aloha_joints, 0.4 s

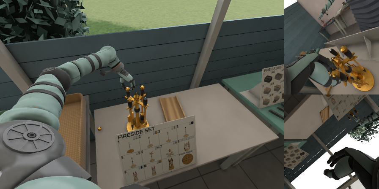R joints -15 65 4 109 -23 13 -12, 460 -438 438, 97 -26 -2, 26 96 -5, 16, tips 13 25 105, 20 54 105, 6 53 105. L joints 49 64 -48 56 144 -92 -58, 498 409 335, 0 0 -100, -21 98 0, 20, tips 13 -18 105, 20 -51 106, 5 -51 105. Torso joints 410. Base. Head 32 44. Camera 65 43 830, 61 38 -69, 53 -85 0
[0.854, 1.113, -0.834, 0.980, 2.520, -1.613, -1.012, 0.25, 0.013, -0.018, 0.105, 0.020, -0.051, 0.106, 0.005, -0.051, 0.105, -0.268, 1.136, 0.062, 1.900, -0.393, 0.220, -0.217, 0.20, 0.013, 0.025, 0.105, 0.020, 0.054, 0.105, 0.006, 0.053, 0.105, 0.410, 0.000, 0.000, 0.000, 0.559, 0.760]

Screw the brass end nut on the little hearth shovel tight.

[0.851, 1.124, -0.828, 0.998, 2.524, -1.614, -1.011, 0.04, 0.014, -0.031, 0.102, 0.019, -0.048, 0.104, 0.005, -0.045, 0.103, -0.268, 1.136, 0.063, 1.900, -0.393, 0.221, -0.217, 0.20, 0.013, 0.025, 0.105, 0.020, 0.054, 0.105, 0.006, 0.054, 0.105, 0.410, 0.000, 0.000, 0.000, 0.557, 0.760]
